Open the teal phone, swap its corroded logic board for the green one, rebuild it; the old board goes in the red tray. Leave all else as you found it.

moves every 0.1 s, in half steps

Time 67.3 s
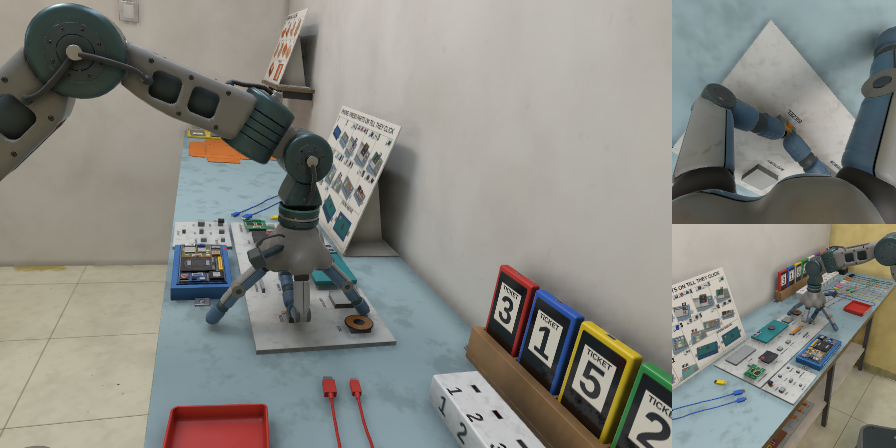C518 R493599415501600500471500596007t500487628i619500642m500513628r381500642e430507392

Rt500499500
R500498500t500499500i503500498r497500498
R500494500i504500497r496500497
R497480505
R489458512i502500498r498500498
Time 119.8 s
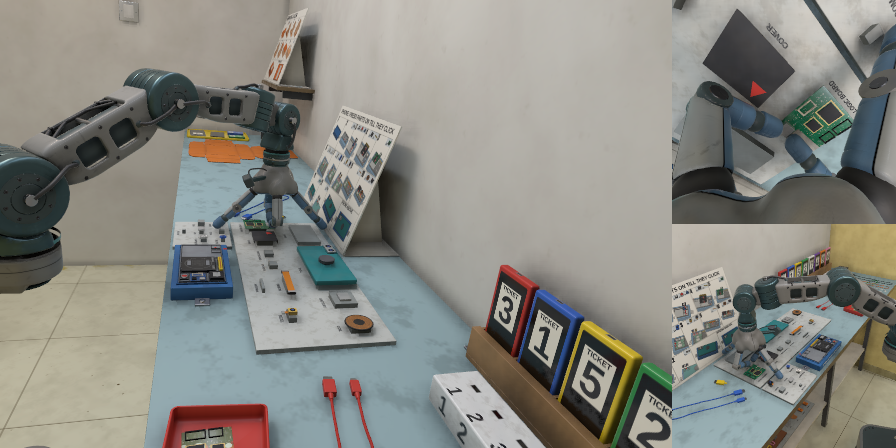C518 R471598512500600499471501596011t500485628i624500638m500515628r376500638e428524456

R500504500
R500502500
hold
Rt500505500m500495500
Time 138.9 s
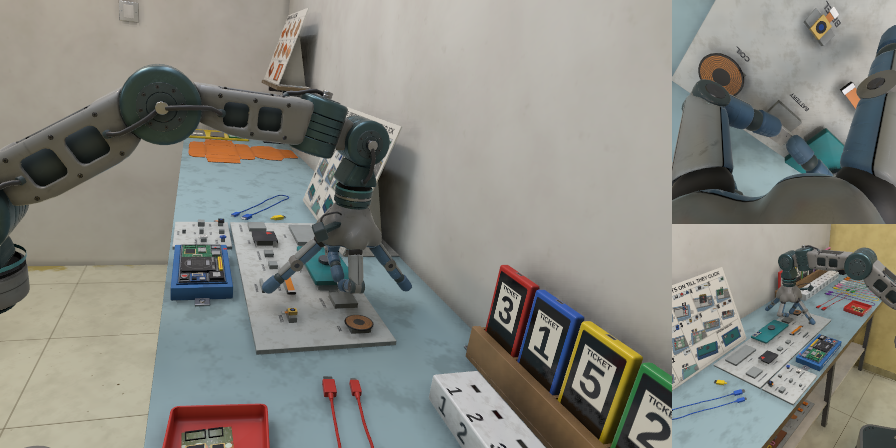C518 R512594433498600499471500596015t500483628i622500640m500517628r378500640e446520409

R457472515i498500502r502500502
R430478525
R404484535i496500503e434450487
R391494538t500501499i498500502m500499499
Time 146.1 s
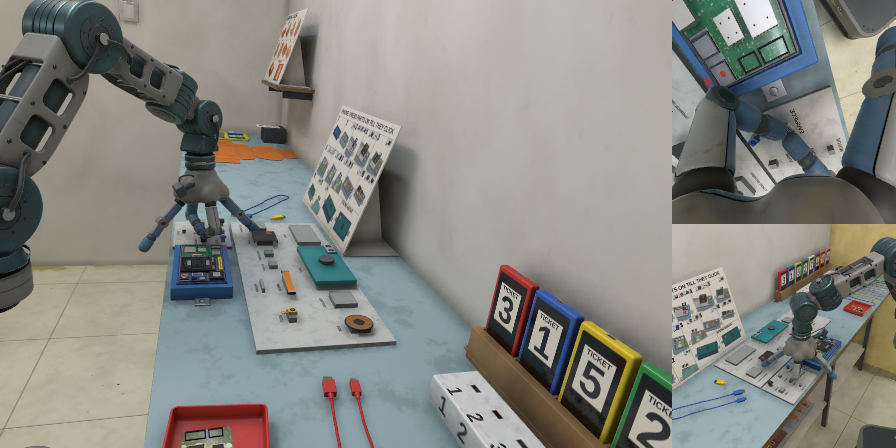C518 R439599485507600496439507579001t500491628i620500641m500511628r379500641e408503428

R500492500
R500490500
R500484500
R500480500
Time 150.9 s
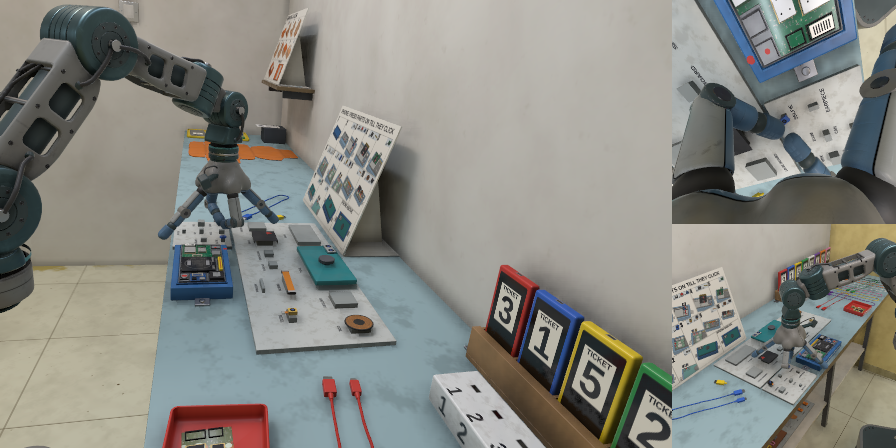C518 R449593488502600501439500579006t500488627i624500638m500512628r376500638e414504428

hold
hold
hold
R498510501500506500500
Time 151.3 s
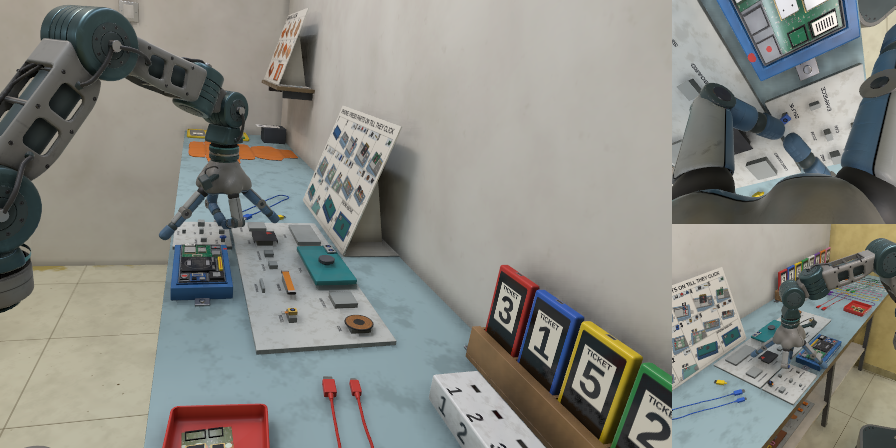C518 R449593488502600501439500579006t500488627i624500638m500512628r376500638e414505428

R498520501500512500500
R500522503500510500500
R500518500
R500514500
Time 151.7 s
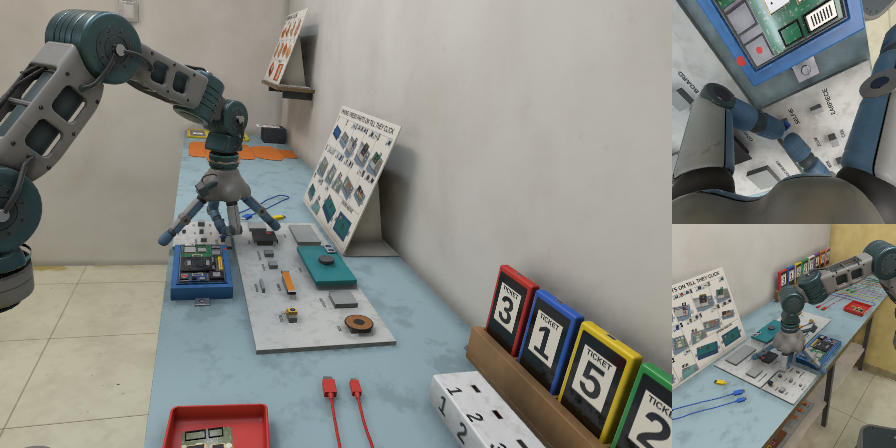C518 R449598489502600501444500583006t500488627i624500638m500512628r376500638e414506429

R500510500
R500506500
R500506500
hold
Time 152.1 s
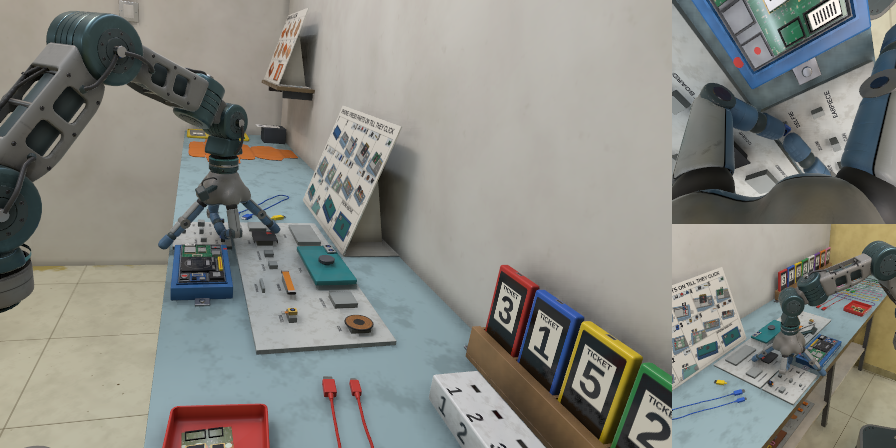C518 R449599489502600501444500583006t500488627i624500638m500512628r376500638e415506430

hold
Rt500505500m500495500
hold
Rt500505500m500495500
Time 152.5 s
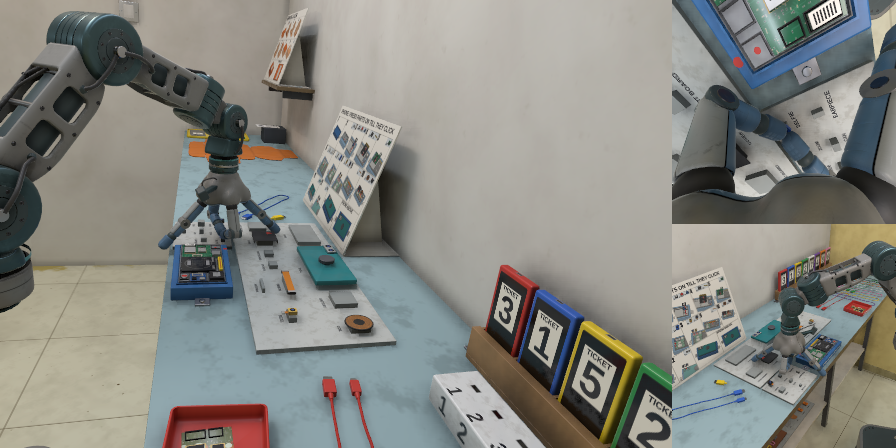C518 R449599489502600501444500583001t500490628i624500638m500510629r376500638e415506430

Rt500500499m500499499r501500501
Ri499500501m500499498r502500502
Rr503500503
Ri498500502r503500503
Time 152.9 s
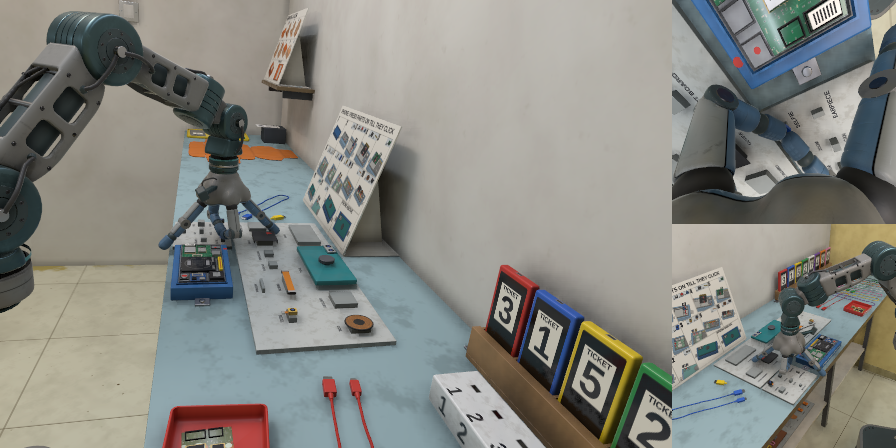C518 R449599489502600501444500583001t500490628i623500639m500510628r378500640e415506430

Rr501500501
hold
R500498500
hold
R500498500
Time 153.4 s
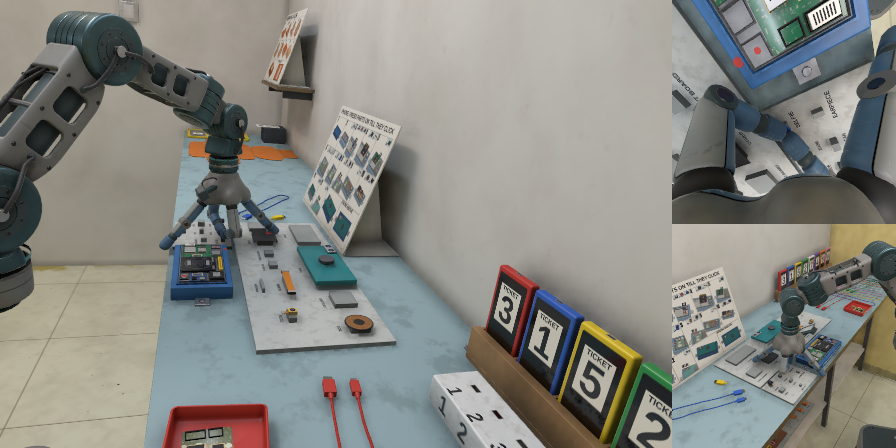C518 R449599489502600501444500583001t500490628i622500640m500510628r379500641e415506430

R500498500
R500496500
R500494500
R500492500
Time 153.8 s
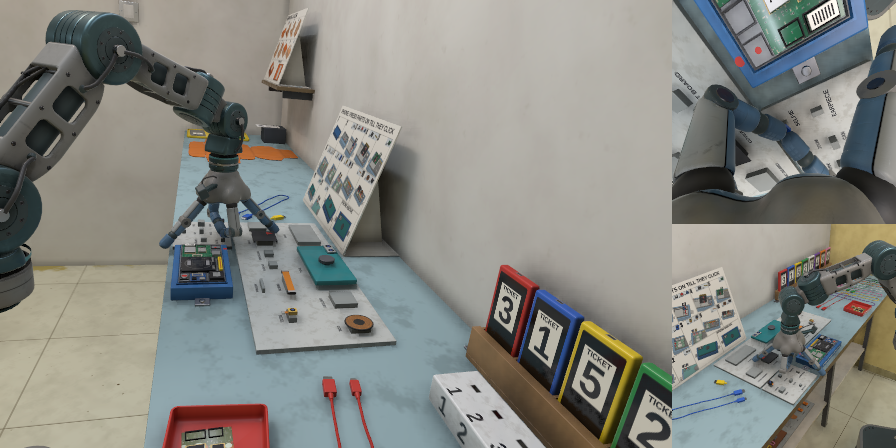C518 R449598489502600501444500583001t500490628i622500640m500510628r379500641e415506430

R500490500
R500484500
R500482500
R500488500
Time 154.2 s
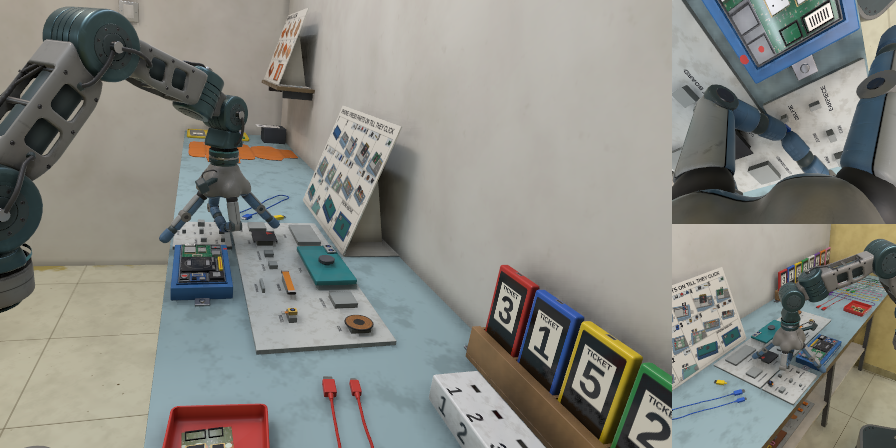C518 R449595489502600501444500583001t500490628i622500640m500510628r379500641e414505429

hold
hold
R498490491500502500500t500501499
R495482481500506500500i499500501r501500501
R490482459500516500500
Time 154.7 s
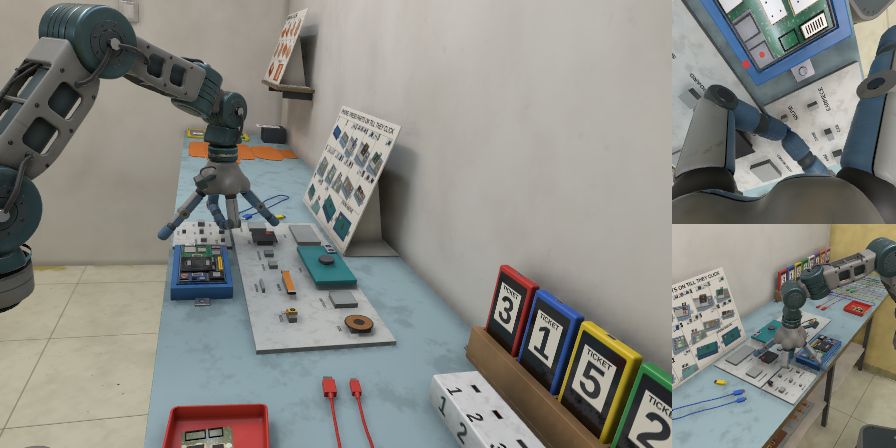C518 R448593487502600501445500584001t500490627i622500640m500510628r379500641e413503427

R484490440500526500500i498500501
R480496426501530502500r501500501
R480500423501530502500i498500501
R484504438498524501500i496500503
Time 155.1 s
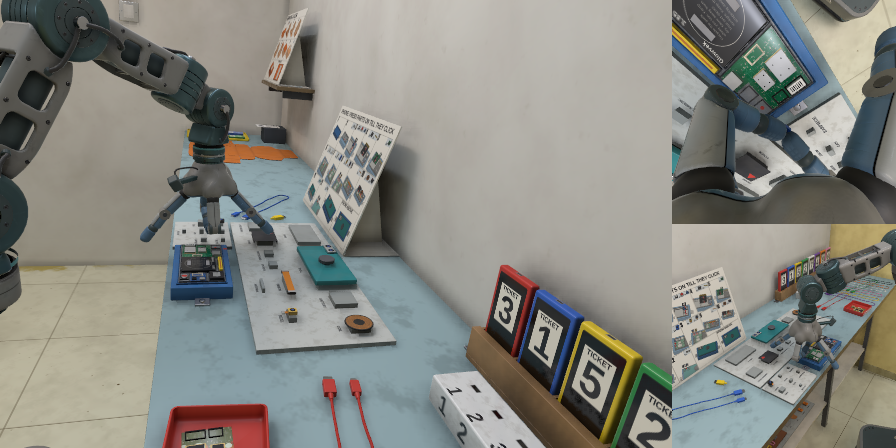C518 R445592472503600502464499593001t500490627i619500642m500510628r380500642e409498414

R490506459498518501500
R495510478
R498514491
R500514500
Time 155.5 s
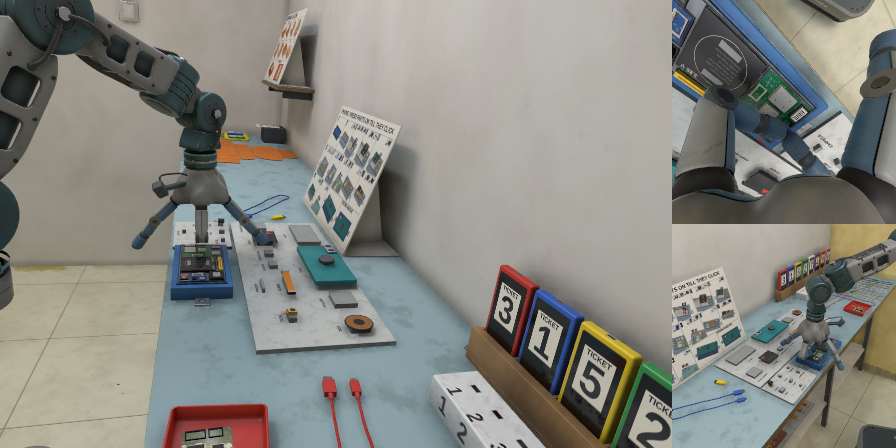C518 R443594466502600501471500596001t500490627i616500645m500510628r380500642e407497411

R500510503
R500506500
R500506500
R500506500
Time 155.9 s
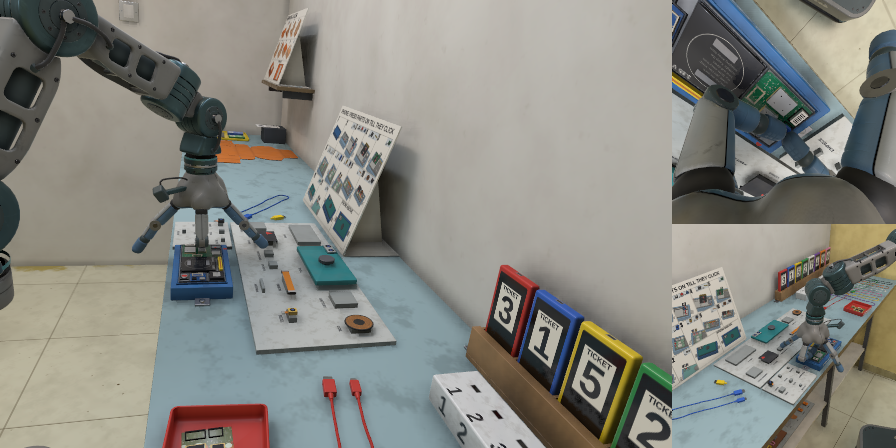C518 R443596467502600501471500596001t500490627i616500645m500510628r380500642e408498411

R500504500
R500504500
R500504500
R500504500
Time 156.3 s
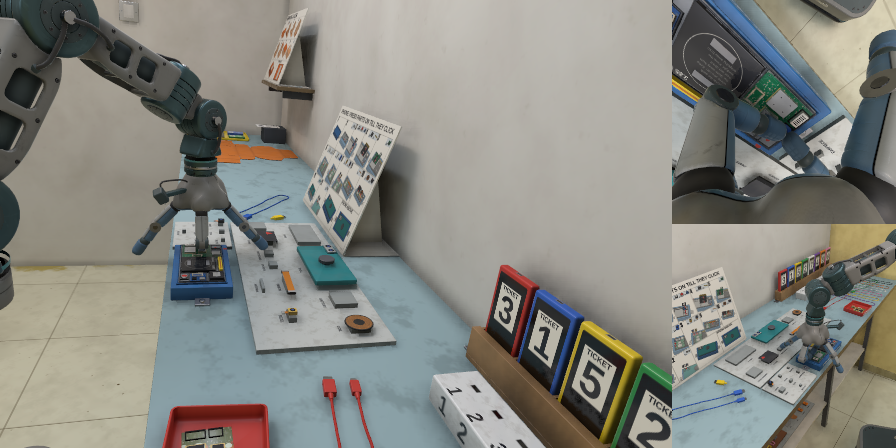C518 R443596467502600501471500596001t500490627i616500645m500510627r380500642e408498412

R500504500
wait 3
R499498498
hold
Rt500499500m500501500
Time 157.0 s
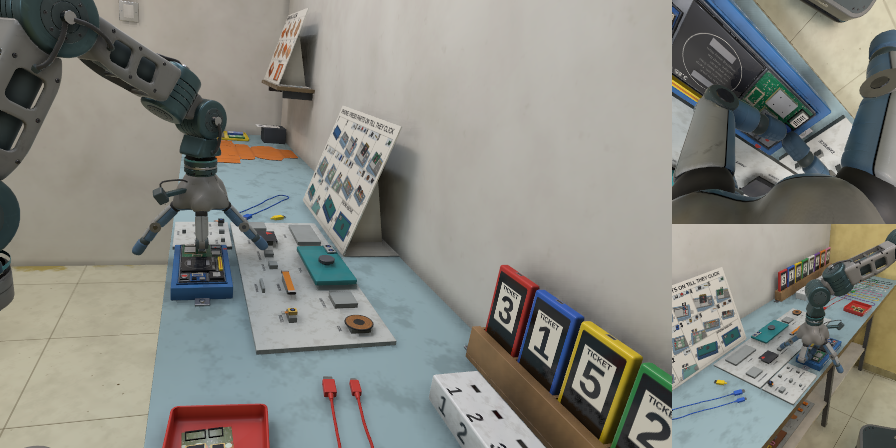C518 R443596467502600501471500596002t500490627i616500645m500511628r380500642e408498412

R500500500t500498500m500502499
hold
Ri502500498m500501500r499500499
Rt500499500i503500498
R500496500i503500498
R503490497r499500499
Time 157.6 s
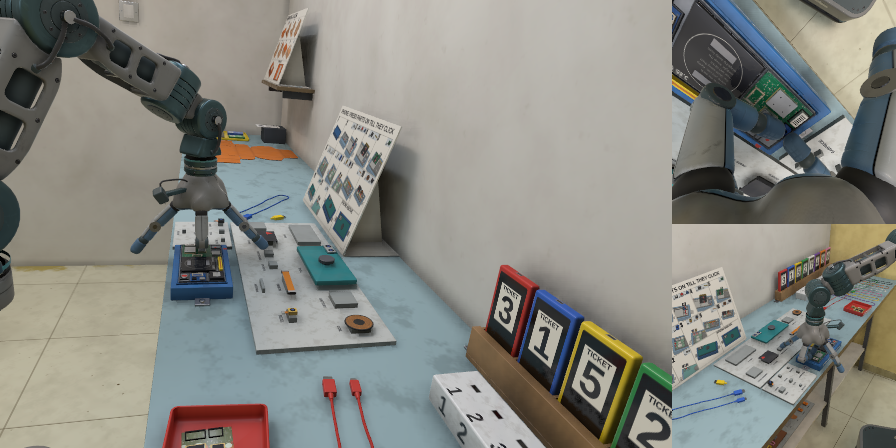C518 R443596467502600501471500596005t500488627i619500643m500512627r379500641e408498412

R519478482i503500498r498500498
R538470461t500499500i504500497m500501500r497500498
R560478437497502500500i504500497
R575490422r498500498e520506468
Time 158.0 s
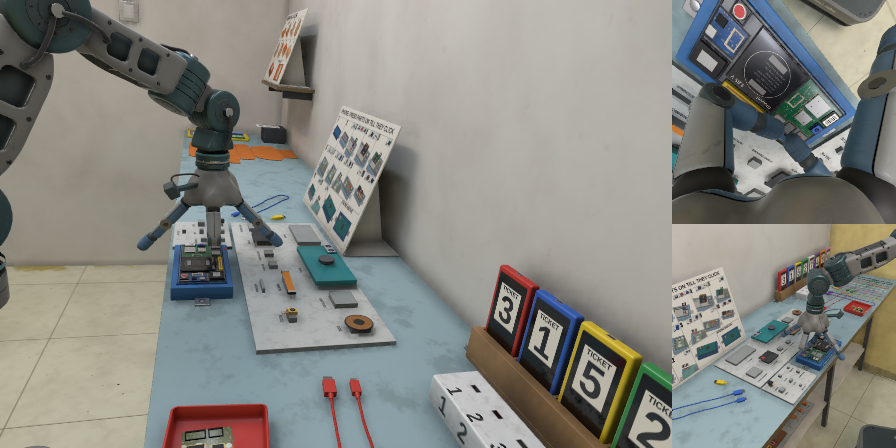C518 R453591457502600500471501596007t500487627i622500640m500513627r377500639e409497407

R583498412497500500500i502500498m500501500e525512464
R584500410497500500500
R583500412497500500500
R585502414496500498500
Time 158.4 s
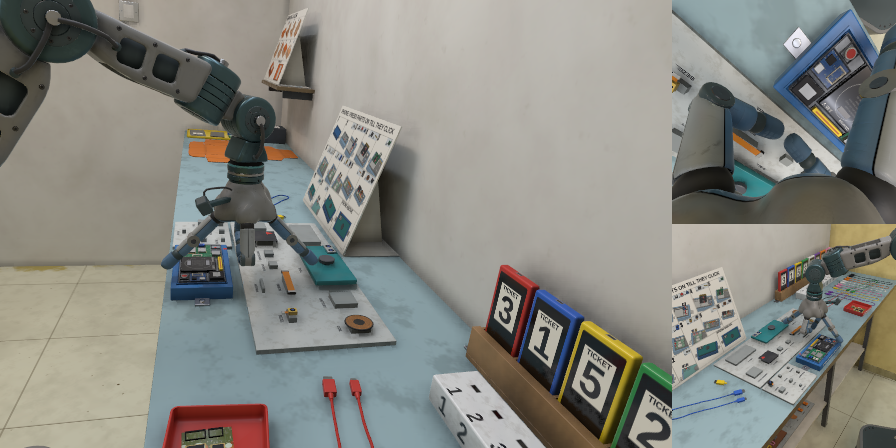C518 R471591438502600498471502596008t500487627i624500638m500513627r376500638e415499400

R585500411
R583500412497500500500
R575502422497500500500
R564504433496500498500
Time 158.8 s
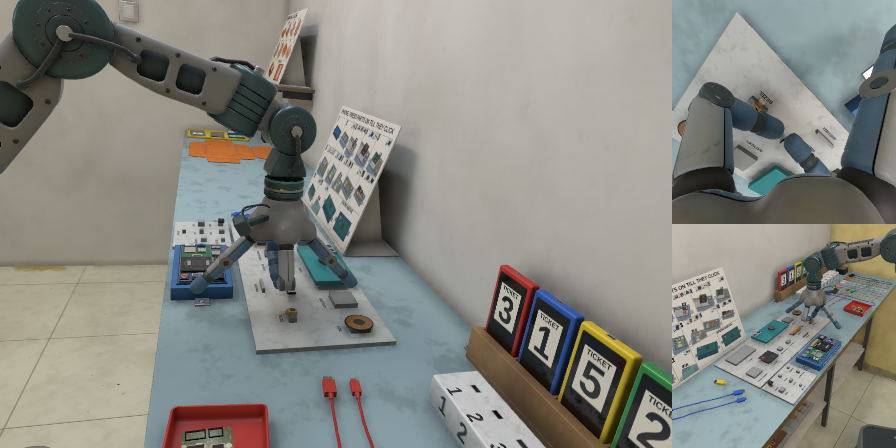C518 R488591421502600497471504596008t500487627i624500638m500513627r376500638e424503396

R545506454
R527508473
R511506488
R503502497
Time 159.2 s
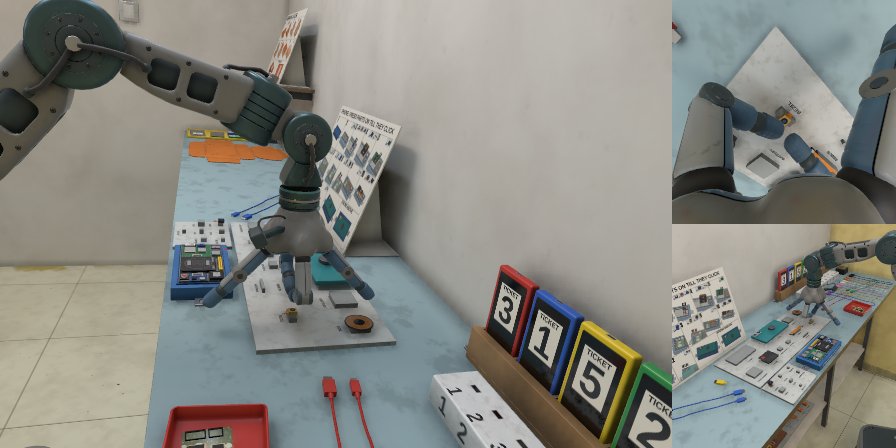C518 R493593415502600496471505596008t500487627i624500638m500513627r376500638e428505394

hold
hold
hold
R498510501
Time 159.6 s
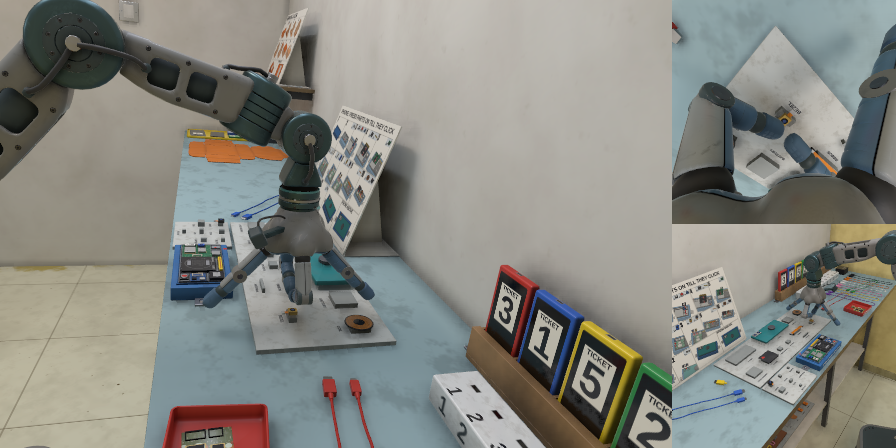C518 R493593415503600496471505596008t500487627i624500638m500513627r376500638e428505394

R498520501
R500522500
R500518500
R500514500e503510497
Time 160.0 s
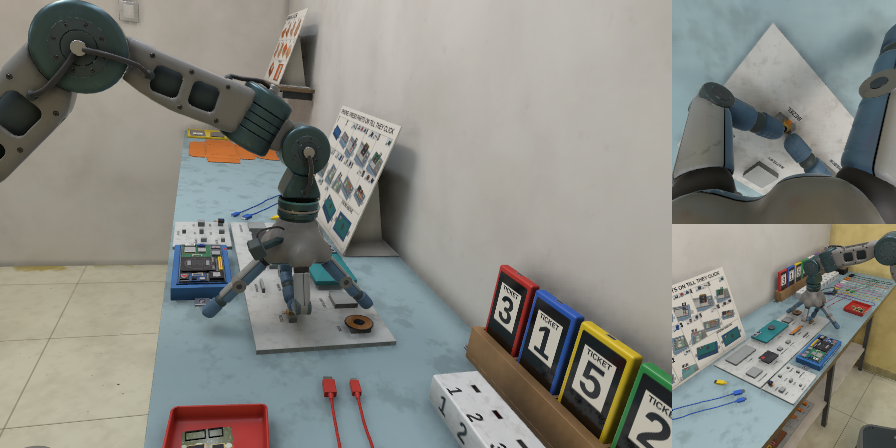C518 R493597415502600495471505596008t500487627i624500638m500513627r376500638e429506395

R500510500
R500506500
R500504500
R500504500
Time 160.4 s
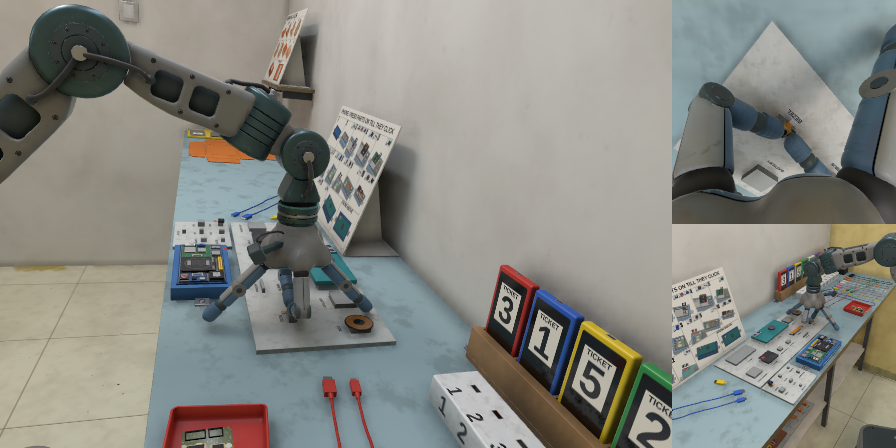C518 R493599415503600495471505596008t500487627i624500638m500513627r376500638e429507394

hold
hold
Rt500505500m500495500
hold
Rm500495500
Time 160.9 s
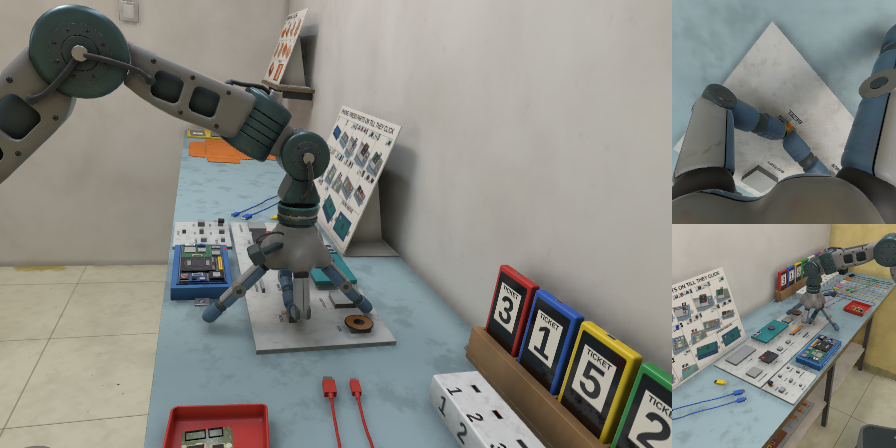C518 R493599415503600496471505596004t500489628i624500638m500512628r376500638e429507394

Rt500500498m500499498
Rt500500498i498500501r501500501
Ri498500502r502500502
Ri497500503m500499499
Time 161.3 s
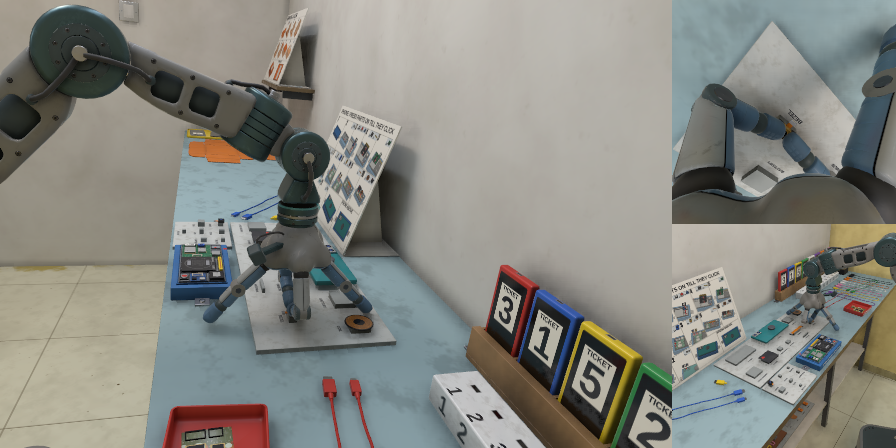C518 R493599415503600495471505596004t500489627i623500639m500512627r377500639e429507394

Ri496500503r502500502
hold
R500498500
hold
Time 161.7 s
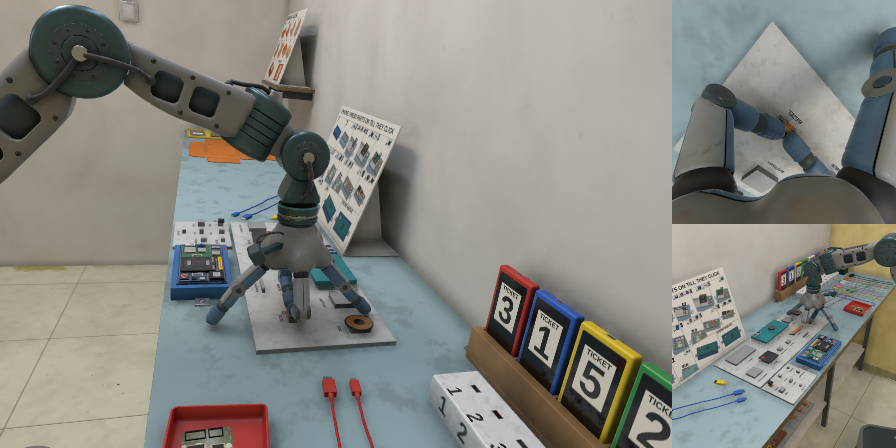C518 R493599415503600495471505596004t500489627i619500642m500512627r379500641e429507394

R500498500
R500498500
R500496500
R500494500
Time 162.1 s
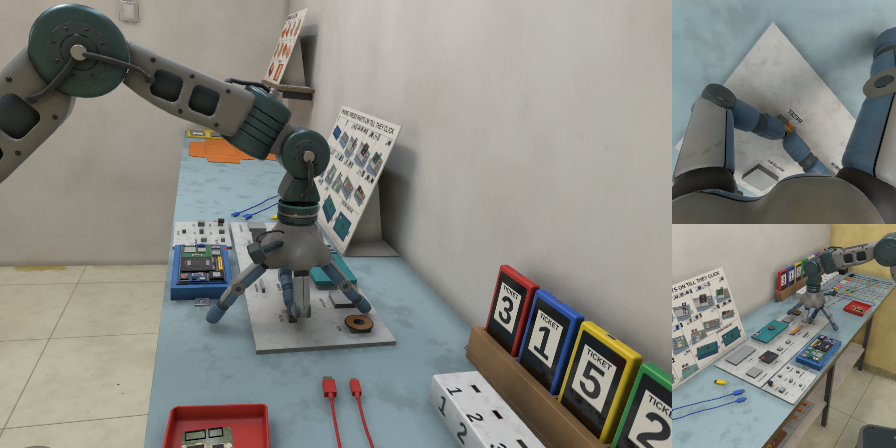C518 R493598415503600495471505596004t500489627i618500642m500512627r379500641e429507394

R500492500
R500490500
R500484500
R498482501
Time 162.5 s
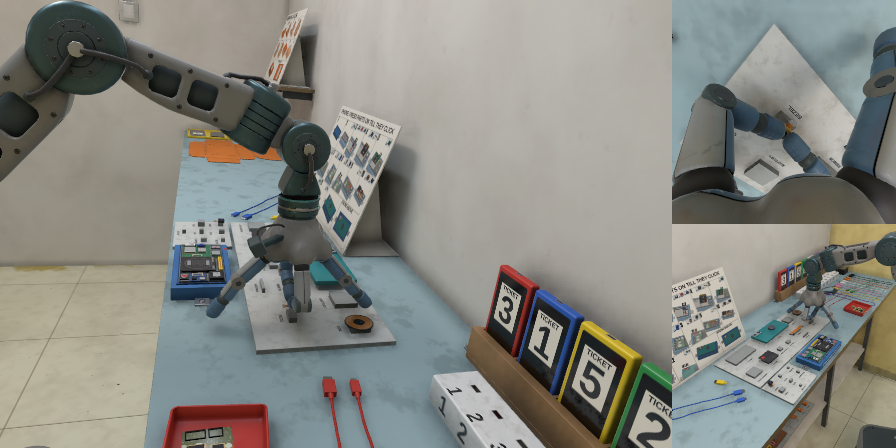C518 R493595415503600496471505596004t500489627i618500642m500512627r379500641e428506394

R498486501
hold
hold
hold
R498488504t500501499i499500501r501500501
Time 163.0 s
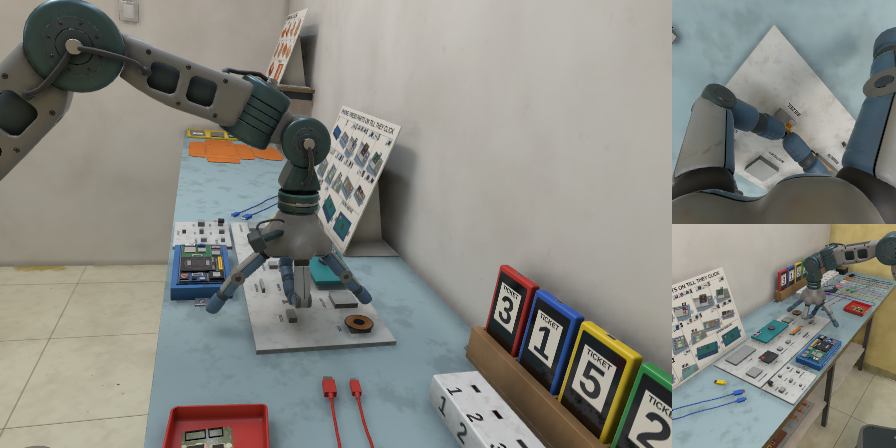C518 R493594415503600495471505596004t500489627i618500642m500512627r379500641e428506394

R491476510
R472474531i498500502m500499500
R451478554r501500501
R435488575
